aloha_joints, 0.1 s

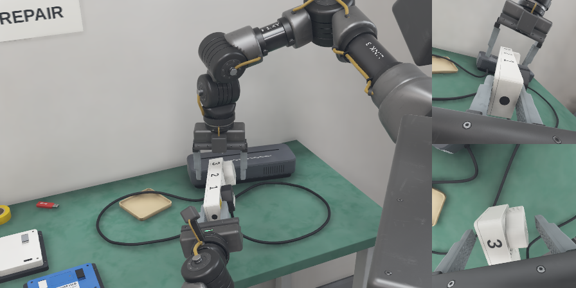R joints 123 49 -133 101 -69 18 28, 507 -423 130, -1 0 -100, -94 -33 0, 90. L joints 70 -4 -112 91 28 -23 -101, 466 -284 130, 33 -94 -3, -93 -33 19, 32. Torso joints 631. Camera 119 514 735, 35 -82 -46, -93 -38 -3
[1.213, -0.066, -1.956, 1.586, 0.485, -0.403, -1.764, 0.29, 2.145, 0.855, -2.325, 1.766, -1.208, 0.307, 0.485, 0.82, 0.631]

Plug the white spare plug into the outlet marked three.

[1.146, -0.045, -1.867, 1.589, 0.429, -0.370, -1.532, 0.00, 2.155, 0.849, -2.321, 1.759, -1.219, 0.320, 0.481, 0.82, 0.631]
